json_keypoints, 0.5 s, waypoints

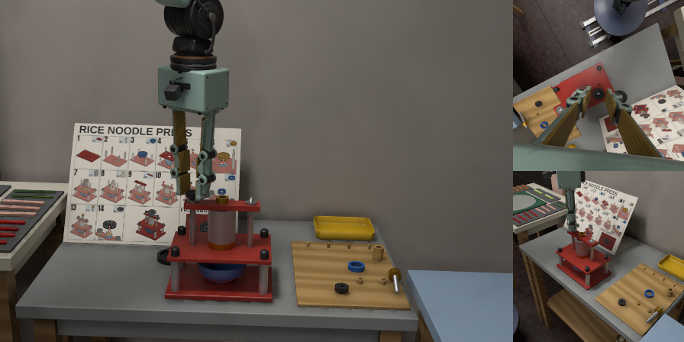R 600 226 984, 0 0 -100, -52 85 0, 38. Camera 194 -965 1406, 40 87 -30, 91 -41 3
{"arm": {"points": [599.7, 225.5, 1104.5, 614.6, 201.0, 984.5, 584.7, 250.3, 984.5]}}

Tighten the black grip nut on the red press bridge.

{"arm": {"points": [600.1, 225.6, 1104.6, 628.1, 219.3, 984.6, 571.7, 231.9, 984.7]}}
